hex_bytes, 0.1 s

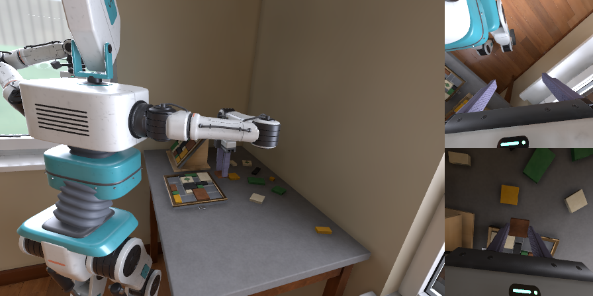R 43 481 990, 1 100 1, 41 1 -91, 51. L -579 276 1019, 0 100 0, -97 0 24, 128. Base. Camera 548, 3 35 94, 100 -9 0

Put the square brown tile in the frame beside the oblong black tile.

7008BD80380480183EAD5800800800800800800000800800800
